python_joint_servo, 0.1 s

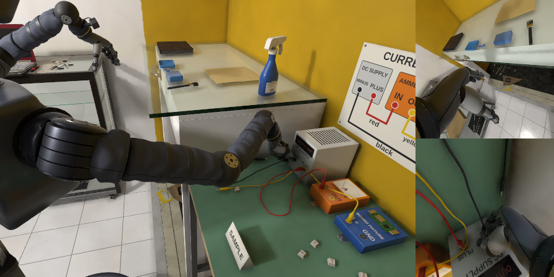R joints 58 41 -42 52 30 -68 -69, 673 -561 48, 13 -86 -49, 53 47 -71, 2, tips 21 34 106, 19 56 107, 7 45 63, -10 41 57, -22 41 52. L joints 100 49 -68 108 74 -97 55, 536 208 339, 0 0 -100, -100 0 0, 96, tips 15 12 123, 21 -106 124, 4 -106 125, -13 -107 122, -28 -104 102. Torso joints 703. Camera -150 -615 599, 76 39 -52, 47 -88 2
right.servo_j([1.007, 0.708, -0.740, 0.901, 0.526, -1.187, -1.213])
right.gripper.move(0.002)
right.move_thumb(0.021, 0.034, 0.106)
right.move_index(0.019, 0.056, 0.107)
right.move_middle(0.007, 0.045, 0.063)
right.move_ring(-0.010, 0.041, 0.057)
right.move_little(-0.022, 0.041, 0.052)
left.servo_j([1.751, 0.853, -1.180, 1.879, 1.292, -1.687, 0.951])
left.gripper.move(0.096)
left.move_thumb(0.015, 0.012, 0.123)
left.move_index(0.021, -0.106, 0.124)
left.move_middle(0.004, -0.106, 0.125)
left.move_ring(-0.013, -0.107, 0.122)
left.move_little(-0.028, -0.104, 0.102)
torso.move(0.703)

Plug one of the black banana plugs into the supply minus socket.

right.servo_j([1.021, 0.703, -0.738, 0.865, 0.525, -1.167, -1.232])
right.gripper.move(0.000)
right.move_thumb(0.020, 0.051, 0.096)
right.move_index(0.022, 0.039, 0.097)
right.move_ring(-0.011, 0.041, 0.057)
right.move_little(-0.021, 0.042, 0.051)
left.servo_j([1.751, 0.848, -1.182, 1.877, 1.291, -1.688, 0.952])
